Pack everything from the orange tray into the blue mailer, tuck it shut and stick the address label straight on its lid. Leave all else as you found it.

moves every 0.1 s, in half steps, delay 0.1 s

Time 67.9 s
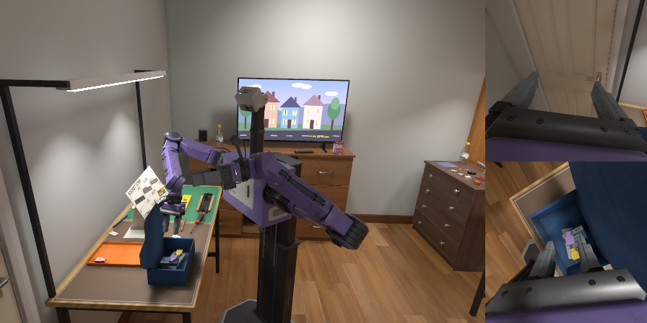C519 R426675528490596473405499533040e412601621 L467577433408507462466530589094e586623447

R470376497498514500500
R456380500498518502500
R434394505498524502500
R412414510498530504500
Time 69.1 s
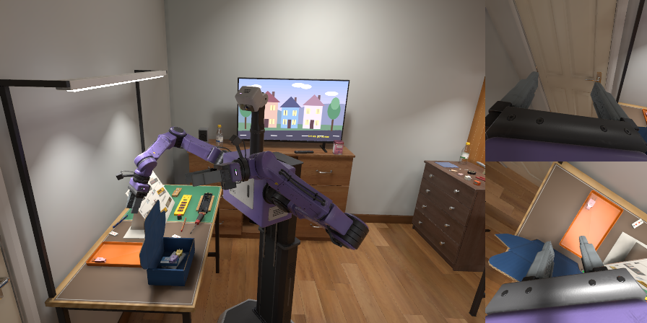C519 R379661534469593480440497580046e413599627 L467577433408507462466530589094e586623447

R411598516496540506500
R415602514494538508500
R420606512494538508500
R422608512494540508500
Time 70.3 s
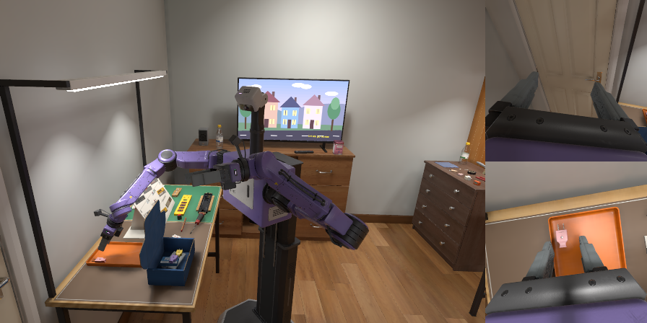C519 R343710540453588500500500600046e407625605 L467578433408507462466530589094e586623447

hold
R502500498500500500500
hold
hold
R490512492494502500460
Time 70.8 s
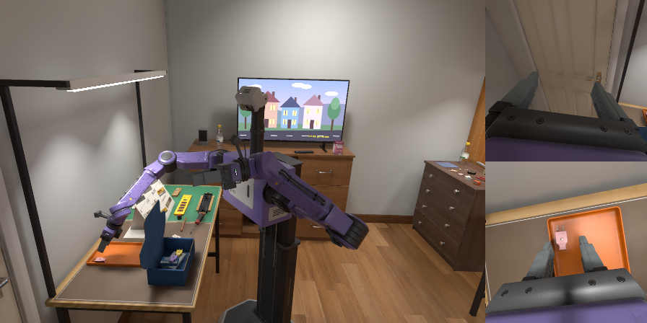C519 R343710540453588500501500600046e407625605 L467577433408507462466530589094e586623447

R477526487488504501460
R469536481482504501462
R467538479480504501500
R473536483484504501500
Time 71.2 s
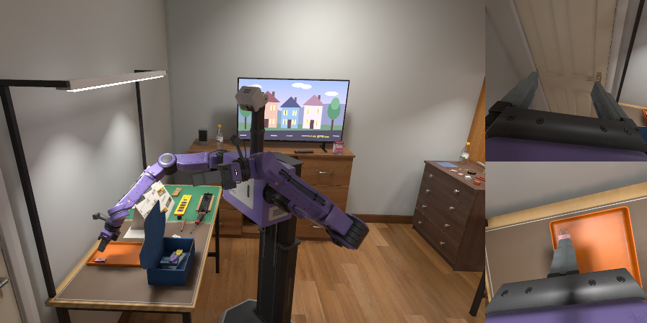C519 R339715538453588495503507600000e408631603 L467577433408507462466530589094e586623447

R481534489488504501500
R492530492
R498526496
R500518500
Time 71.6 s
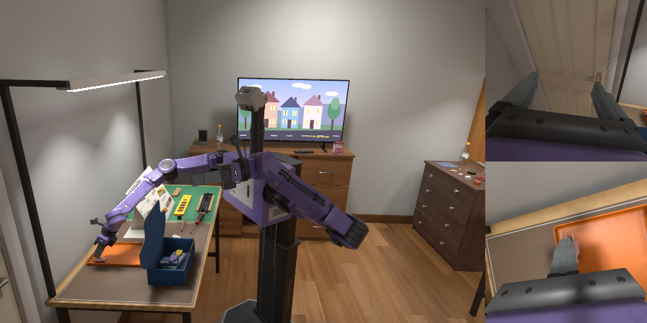C519 R336721536453588490505514599000e409636600 L467577433408507462466530589094e586623447

hold
R500504508
R501504514
R501504520
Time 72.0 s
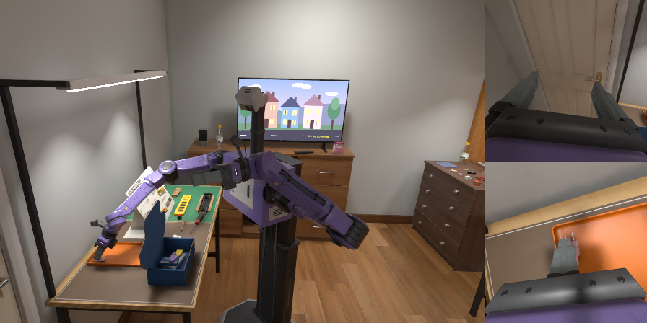C519 R336722536452587490504514599000e409636601 L467577433408507462466530589094e586623447

R501504522
hold
R498502508
R498492504
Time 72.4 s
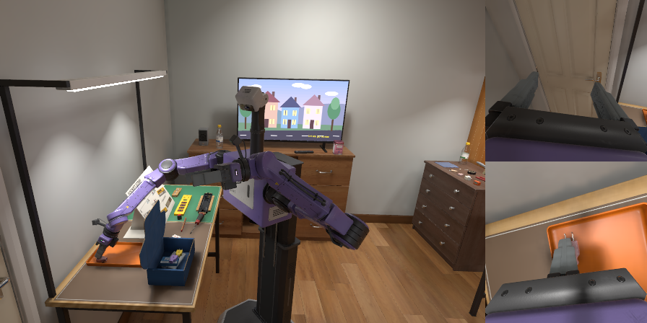C519 R336722539452587490504514599000e408635603 L467577433408507462466530589094e586623447

R498480504502500500524
R502472504508500500500
R506474506516500499534
R506478504522500499500
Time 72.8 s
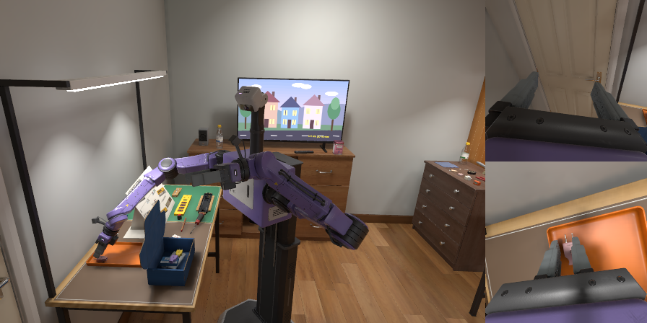C519 R336719539453588491505513599024e408633604 L467578433408507462466530589094e586623447

R506482504522500499500
hold
R502494502
hold
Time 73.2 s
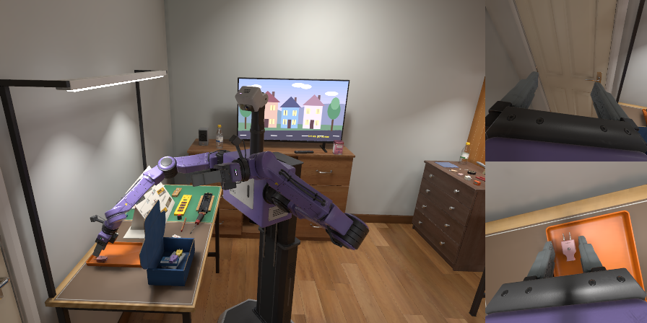C519 R337716540453588502504501600043e408631600 L467578432408507462466530589094e586623447

hold
hold
R500520500500500500503
R500540500
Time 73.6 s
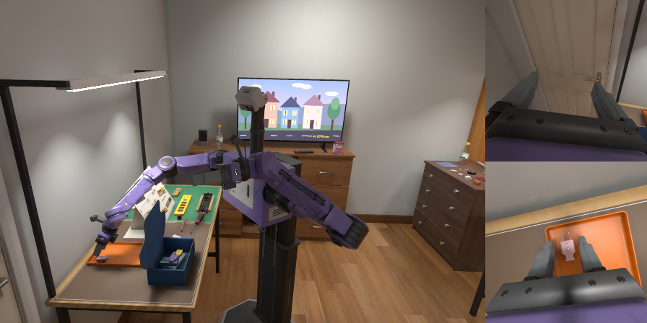C519 R337716540453588502505500600044e408631599 L467577433408507462466530589094e586623447

R500554500
R500548500
R500532502
hold
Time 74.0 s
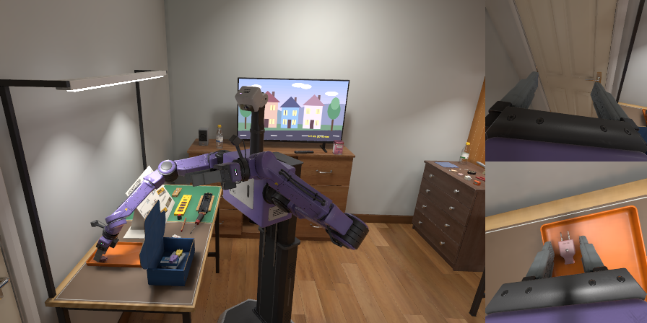C519 R337724540453588502505500600046e410637597 L467577433408507462466530589094e586623447

hold
R500500500500500500460
R500500500500500500460
R500500500500500500460
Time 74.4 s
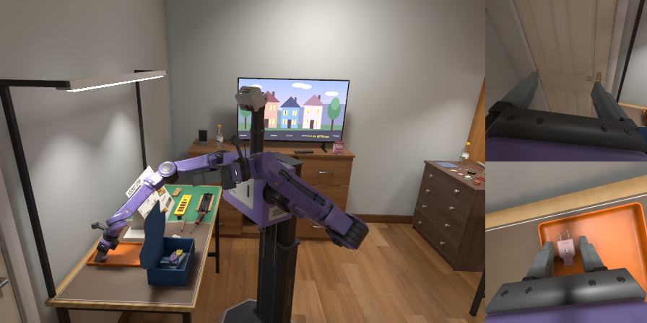C519 R337725540453588502504500600045e410637597 L467577433408507462466530589094e586623447

R500500500500500500490
R500498502500500500490
R500484502500500500490
R500466500
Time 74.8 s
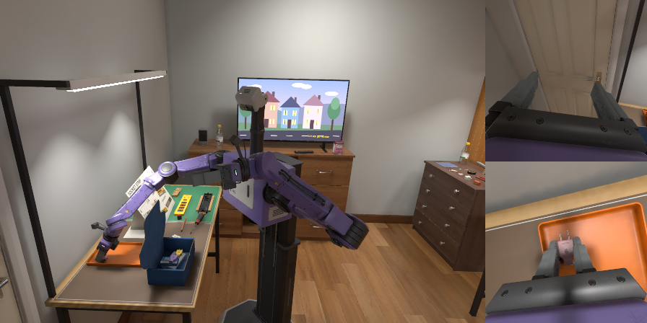C519 R337725540453588502504500600027e410637597 L467577433408507462466530589094e586623447

R504452500
R510446500
R514450499
R514458499
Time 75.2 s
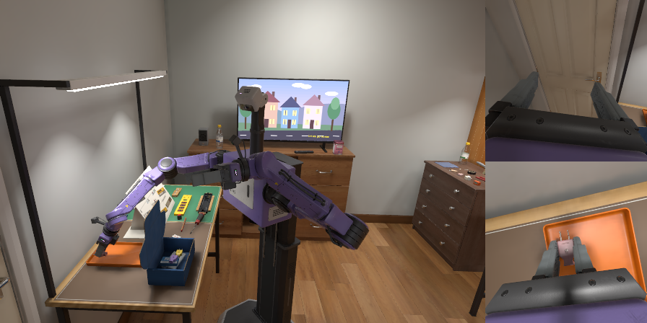C519 R338717540453588502504500600027e408632600 L467577433408507462466530589094e586623447

R508476500
R504488500
hold
hold
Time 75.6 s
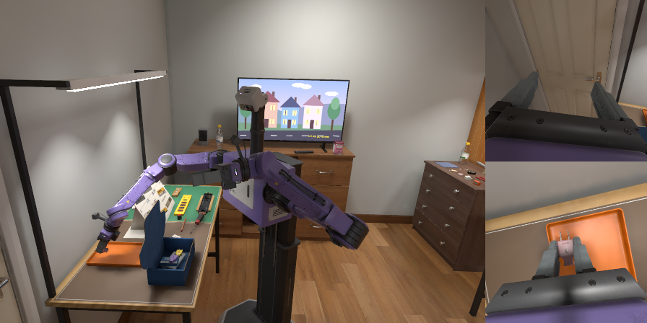C519 R340713540453588502504500600027e408628602 L467577433408507462466530589094e586623447

hold
R513486481500492500500
R526470459500486500500
R543450432500478500500
R554438415500474500500
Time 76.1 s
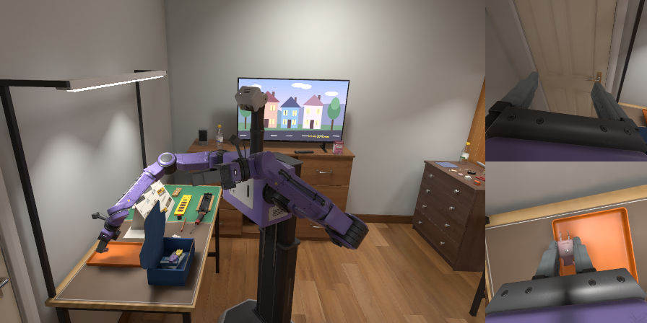C519 R343709534453588498497500600027e408625601 L467577433408507462466530589094e586623447

R564430407500470500500
R568430405500470500500
R570432407500470500500
R572434409500472500500
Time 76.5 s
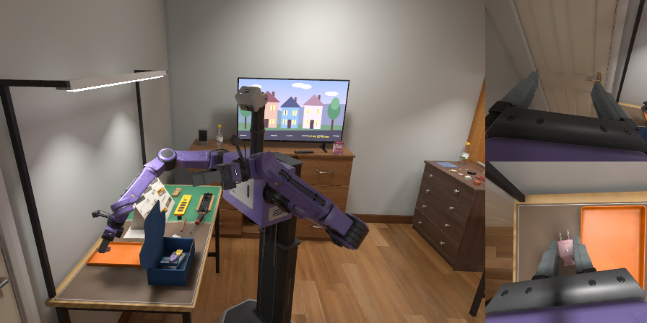C519 R355696518454588490479500598027e409618596 L467577433408507462466530589094e586623447

R574434409500472500500
R578434408500472498500
R582436410500472498500
R584440414500474500500
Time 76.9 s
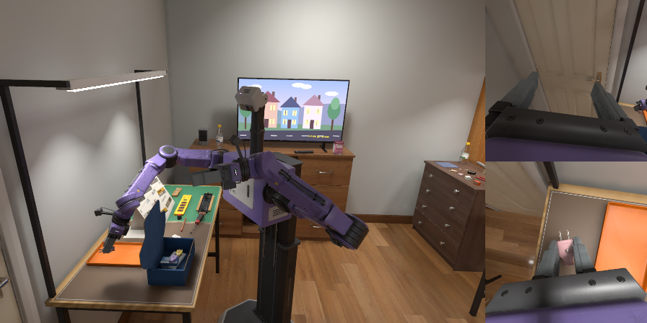C519 R369684501457588482463500593027e412612589 L467577433408507462466530589094e586623447

R590444418500474500500
R594446420500474500500
R603452425500472500500
R609460435500470500500
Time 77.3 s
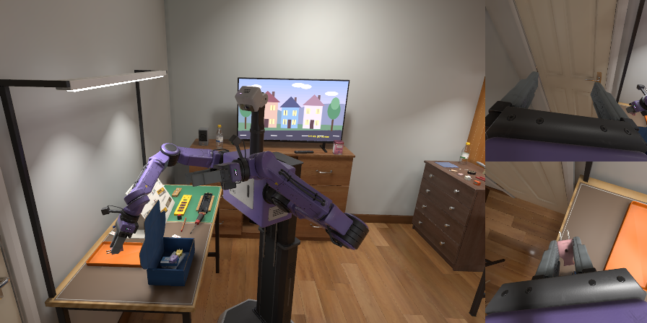C519 R385675487460588476448500586027e416608582 L467577433408507462466530589094e586623447

R620474450500466500500
R625490472500464498500
R618514505500460498500
R608538537500458498500
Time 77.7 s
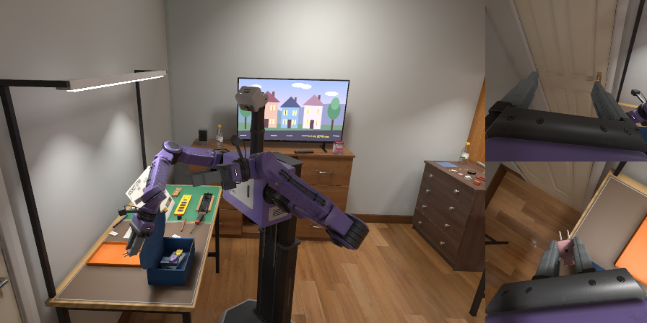C519 R407672481466588468431500572027e418604580 L467578432408507462466530589094e586623447

R585558566500456500500
R566570583500456498500
R544576592500460498500
R532574593500464498500
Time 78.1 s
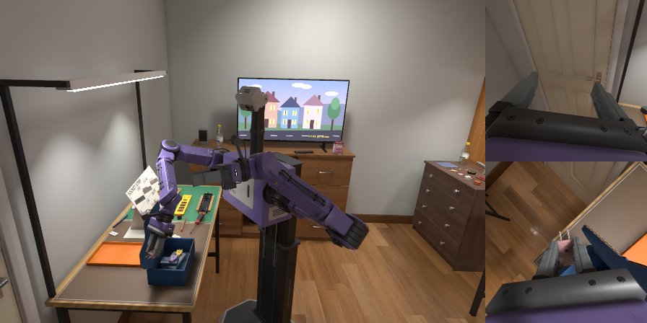C519 R420683493476588460414500552027e412607592 L467577433408507462466530589094e586623447

R522570591500468500500
R516566585500470500500
R514566577502472500500
R509570568502476500500
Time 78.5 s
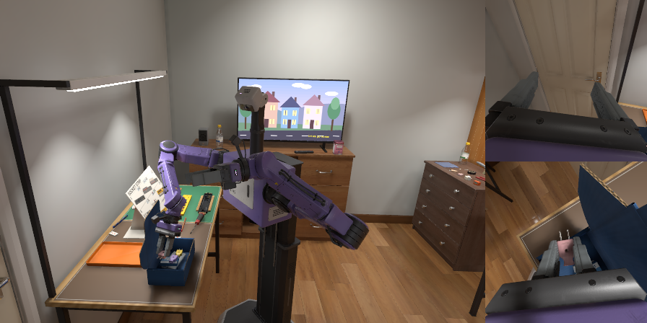C519 R423695509484588456406500534027e409612606 L467577433408507462466530589094e586623447

R506576546500484500500
R503586524500492498500
R502592508
R500592500
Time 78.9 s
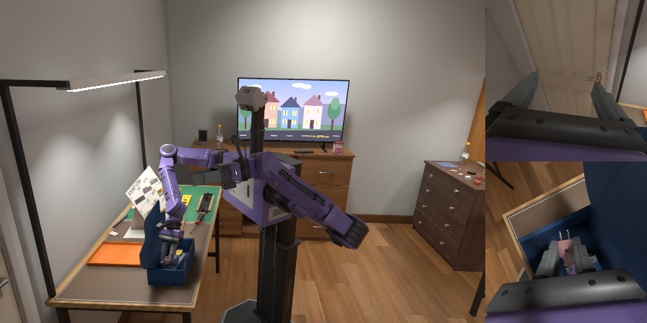C519 R424710515488588455404500527027e407619608 L467577433408507462466530589094e586623447

R500580500
R500562500
R500546502
R500536502500500502513
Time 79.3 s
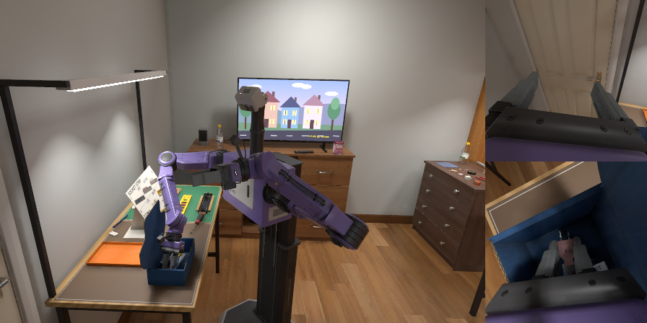C519 R424723515488588455404500527027e407627605 L467577433408507462466530589094e586623447

R500522502
R500510500
hold
hold
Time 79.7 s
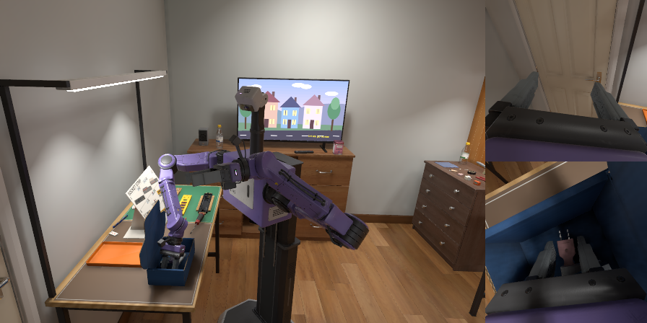C519 R424725515487588455404500527040e408629604 L467577433408507462466530589094e586623447

hold
R500472500
R500440500e497468518
R500404500
R504386504
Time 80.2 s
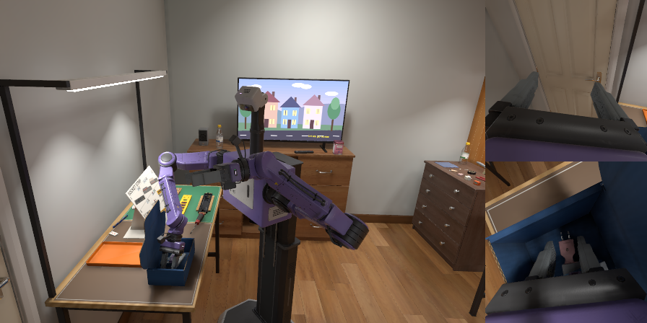C519 R424717515487588455404500527040e407624607 L467578433408507462466530589094e586623447

R525384515
R547396530
R572412547
R583428554
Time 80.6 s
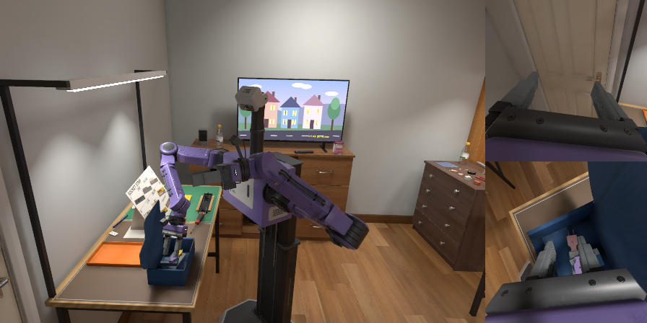C519 R431698519487588455404500527040e408613614 L467578433408507462466530589094e586623447

R576446553
R560462541
R537478524
R517490511
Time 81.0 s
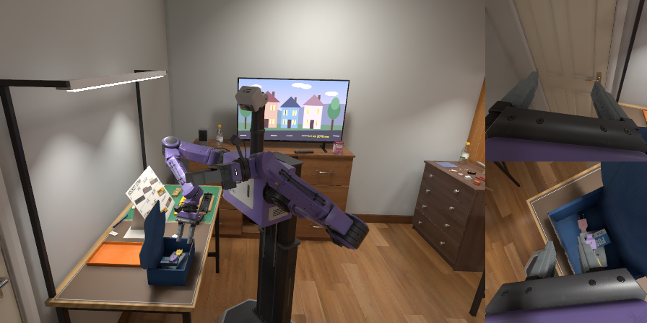C519 R442690527487588455404499527040e409608618 L467577433408507462466530589094e586623447

hold
hold
hold
B500500496
B500500485
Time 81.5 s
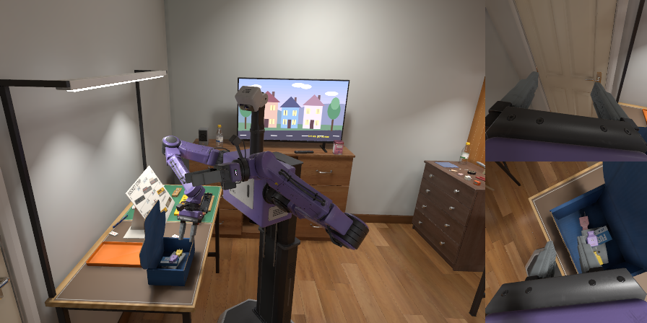C519 R443689527487588455404500527040e409608618 L467577433408507462466530589094e585623447

B500500470
L496500502 B499500454
L494500504 B499500442
R498500504 B500500432
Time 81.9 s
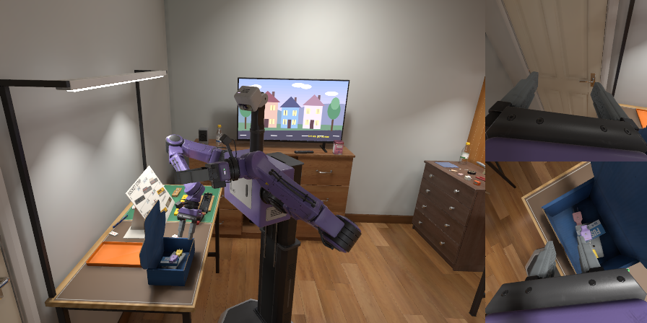C519 R439690536483588457407500537040e416608632 L454578439404507472475530592094e570623441

L498498504 B500500428
B499500428
B499500432
B499500438
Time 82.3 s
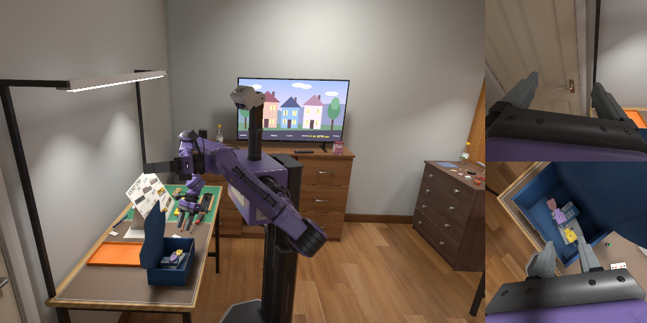C519 R433690556474588461417500555040e432608655 L427578458401507492495530595094e541622435

L502500500 B499500449
B499500462
B499500478
L502500496 B497500491
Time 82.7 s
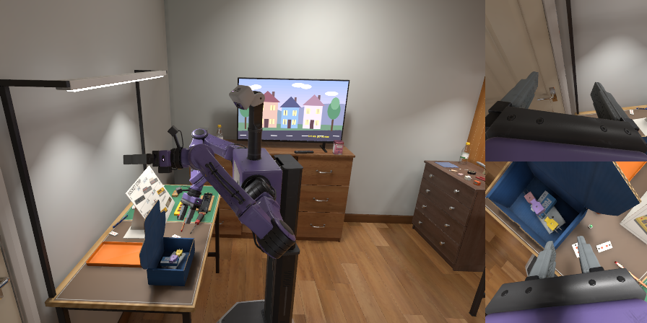C519 R432690569469588465425500566040e443608666 L413577474400507506508530595094e525622434

R502498496 L504500494 B487500493
B471500485
B457501471
R512494505 L518490507 B448502461
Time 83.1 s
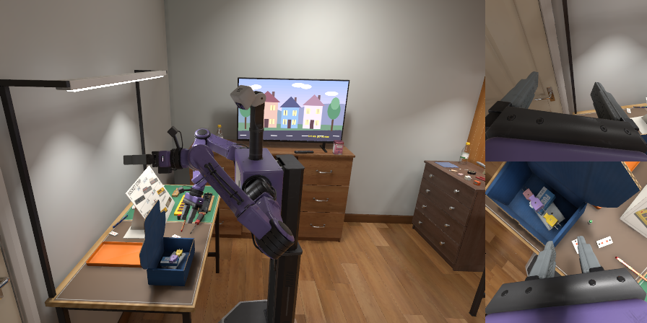C519 R437690570469589466426500567040e448608666 L416579474401508507509530595094e531623435

B445503460
B447503463
B457502470
B471502480
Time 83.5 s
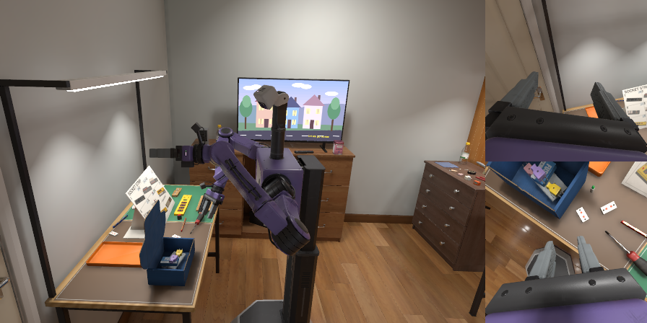C519 R464689583465588469433500574040e486608678 L434577490402507517518531593094e542623438

B488502489
R492504498 L490506498
hold
hold
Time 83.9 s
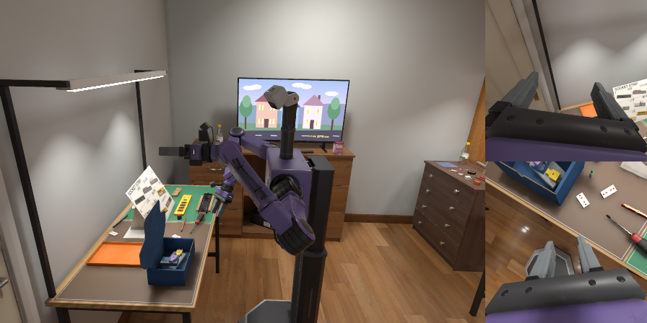C519 R469689585464588470436500576040e491608679 L436577493402507520521530593094e542623439

hold
hold
hold
hold
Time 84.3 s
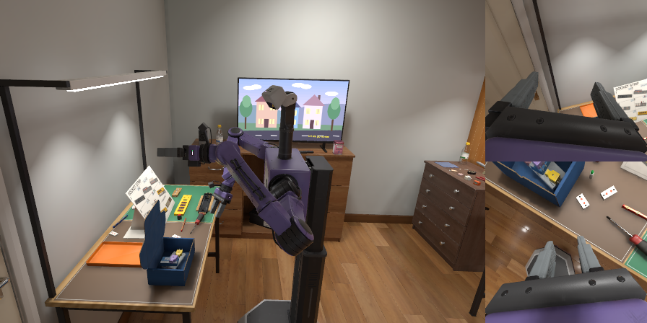C519 R469689585464588470435500576040e491608679 L437577493402507520521530593094e543623439

hold
hold
L502498500
hold
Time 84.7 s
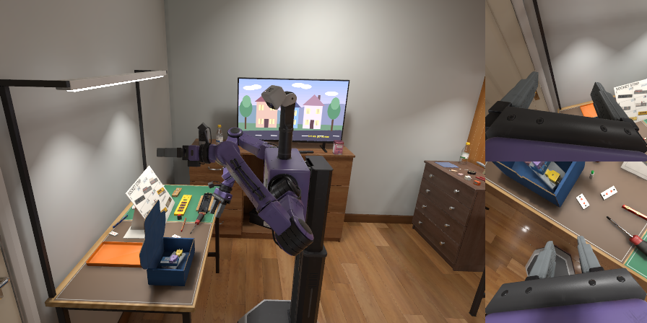C519 R468689585464588470435500576040e491608679 L436578493402507520521530593094e543623439

R498500500 L500504500500502500496 B500500500
R488496501500496500500 L492520500500508494500
R478492497500490500500 L484542501499516488489
R466488496500484500500 L478564501499524480500
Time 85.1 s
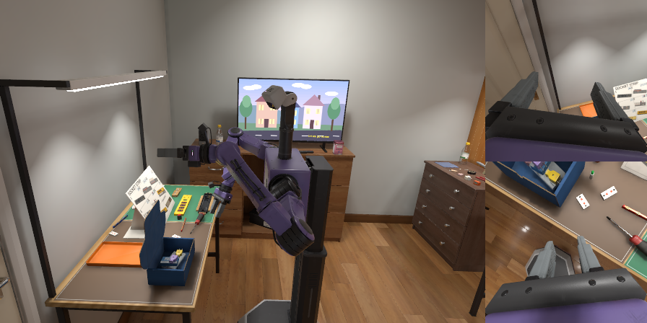C519 R467689585464588469434500575040e491608679 L436579493403509522524530592094e543624439

R456486496500480500500 L472582501499532476482
R446484494498478500500 L468592501499536472500
R440482495498476502500 L468594501497536472493
R438480495498474502500 L470594501495536472500
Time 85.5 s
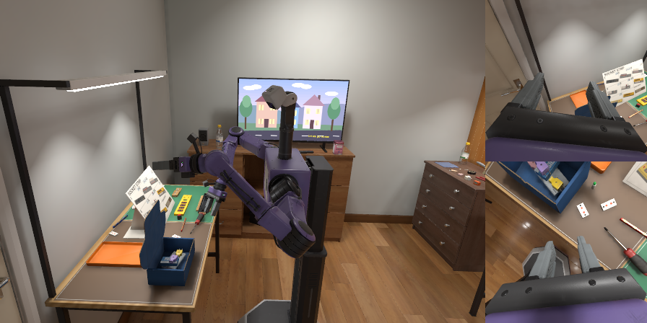C519 R459687584468588465426500567040e492607680 L431594493411523540545526585069e543625439

R438478495498474502500 L472594501493536472492
R436478493498474502500 L472596499491536472500
R434480493500474500500 L472596497489536472493
R434480493500474500500 L470598497487536473500
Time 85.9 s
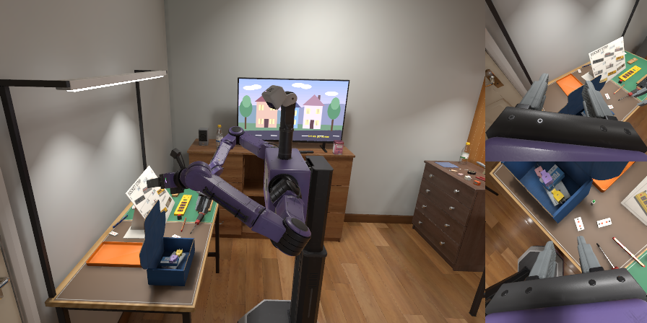C519 R448683583474588460416500554040e491607678 L425611493427539557567520572054e538622439

R434480493498474500500 L470596497485536475493
R434480493498472502500 L472598495483536475500
R432482495498472502500 L472596495481536477493
R432482493498472502500 L472598493479536479500
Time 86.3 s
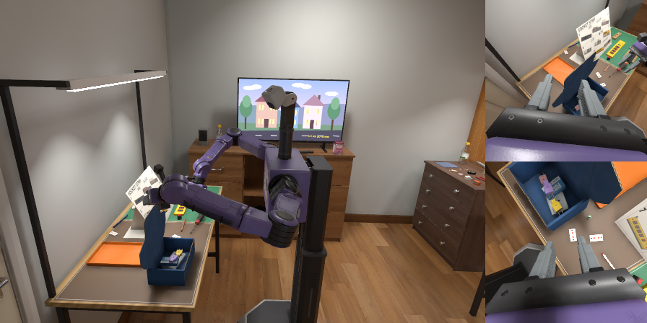C519 R436679581481587456408500539040e488609675 L420628492449555566583513554040e527616442

R432482491498474502500 L472598493477536479500
R432484491500474502500 L472598491475534481500
R432484491500474502500 L469598489475534483500
R434486491498474500500 L469598487473534485500
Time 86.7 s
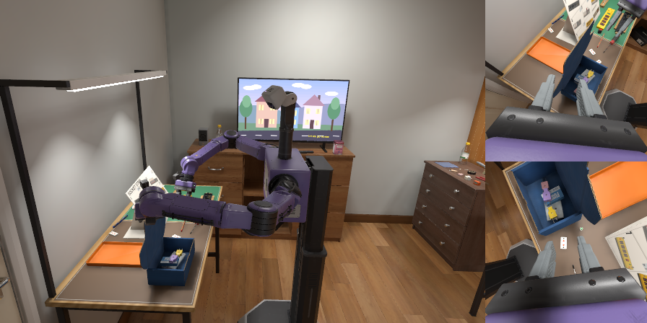C519 R425677580487587453403500526040e484611670 L415643491469567567593508535040e516612446

R436486491498474500500 L469600487471534487500
R440488491498476502500 L469598487471534489500
R448490492500480502500 L469594487472532491500
R460492494500484502500 L473576489476528493500
